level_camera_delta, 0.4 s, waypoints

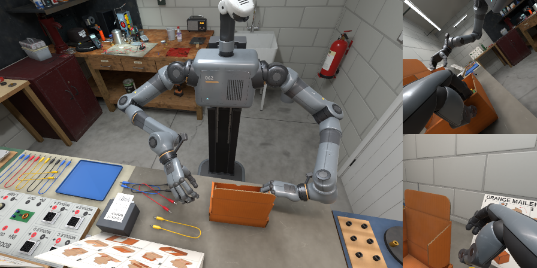R -54 627 351, 59 76 -27, -2 -32 -95, 41, tips 17 19 123, 26 76 124, 6 77 124, -15 78 121. L 238 769 403, -49 87 10, 85 50 -17, 4, tips 17 -37 121, 24 -58 125, 6 -58 125, -14 -59 121. Base. Camera 831, -3 70 71, 100 4 0

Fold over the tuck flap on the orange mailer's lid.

R505479503482491523501t499499500i500499501m500499500r500497500 L500507501501500501496t502472487i498524488m500513493r500504499 B500500500
